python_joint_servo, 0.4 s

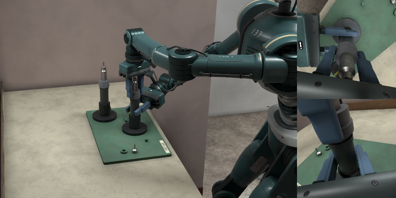R joints 31 42 -58 102 -129 10 -3, 517 -54 94, 62 74 -25, 76 -64 0, 34. L joints 87 -2 -89 61 -93 90 -163, 512 -62 163, 0 0 -100, 72 70 0, 40. Torso joints 411. Base. Camera 446 1577 895, 1 -91 -42, -100 -2 2
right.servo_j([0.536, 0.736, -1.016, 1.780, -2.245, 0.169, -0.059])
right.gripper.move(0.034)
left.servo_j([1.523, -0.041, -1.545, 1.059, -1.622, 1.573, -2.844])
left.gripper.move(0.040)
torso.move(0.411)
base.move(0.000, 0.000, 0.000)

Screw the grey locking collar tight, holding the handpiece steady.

right.servo_j([0.538, 0.737, -1.019, 1.779, -2.243, 0.167, -0.060])
right.gripper.move(0.001)
left.servo_j([1.523, -0.041, -1.545, 1.059, -1.623, 1.573, -2.847])
left.gripper.move(0.055)
